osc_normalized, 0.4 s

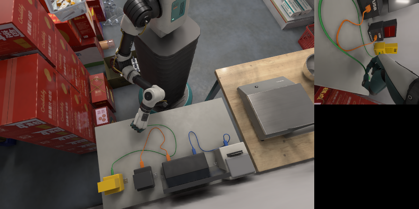R 289 -469 899, -37 -49 -79, 82 -57 -3, 0, tips 17 36 107, 20 54 108, 7 44 66, -10 42 59, -21 41 54. Base. Camera 578 -508 1844, -31 21 -93, 62 79 -3

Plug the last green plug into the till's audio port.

[0.032, 0.270, 0.089, 0.041, 0.094, 0.435, 1.00, 0.000, 0.000, 0.000, 0.000, 0.000, 0.000, 0.000, 0.006, -0.003, -0.005, 0.002, -0.006, 0.000, 0.000, 0.000, 0.000, 0.000, 0.000]
